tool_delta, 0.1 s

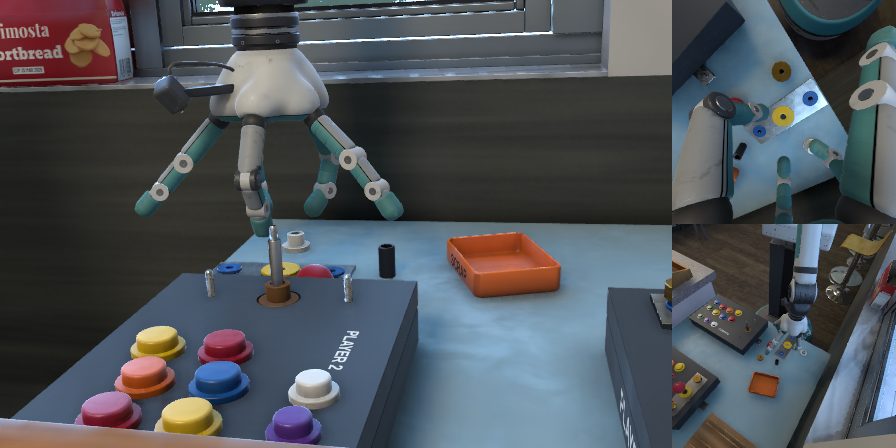R -64 190 690, -1 100 -3, 23 3 97, 66, tips 0 -41 143, 113 -37 129, 24 33 143, -24 33 143, -113 -36 129. Base. Camera 1050, -1 28 96, 100 5 0

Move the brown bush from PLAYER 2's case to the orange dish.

R500500500500500500534t500477506i487503510m513518506r488518506l512504510 B500500500
